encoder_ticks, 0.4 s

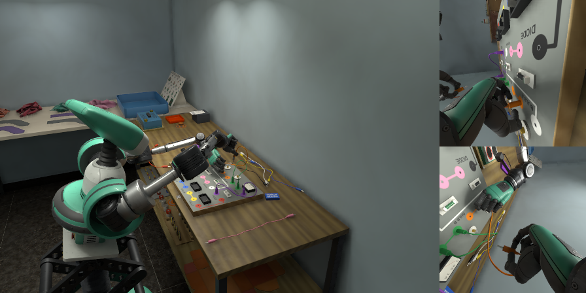R joints 134 7 -117 73 83 -28 -13, 701 109 1005, 76 -13 -64, 17 99 1, 1, tips 19 34 106, 20 56 108, 7 45 63, -10 43 55, -22 42 51. L joints 72 42 -41 61 111 -73 -131, 696 241 845, 68 -33 -65, 43 90 -1, 13, tips 18 -27 107, 17 -67 108, 6 -43 72, -10 -40 67, -21 -39 59. Torso joints 148. Base. Camera 38 -1128 1667, 38 83 -41, 91 -42 0
3573,2124,722,2883,2991,1728,1898,1,19,34,106,20,56,108,7,45,63,-10,43,55,-22,42,51,2872,2528,1577,2738,3307,1213,557,13,18,-27,107,17,-67,108,6,-43,72,-10,-40,67,-21,-39,59,148,0,0,2048

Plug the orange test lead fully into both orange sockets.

3568,2116,722,2875,2989,1728,1901,0,21,42,102,21,47,103,7,45,63,-11,43,55,-21,41,51,2879,2602,1600,2866,3302,1203,690,13,17,-27,106,18,-67,108,6,-44,75,-10,-40,66,-21,-39,60,148,0,0,2048
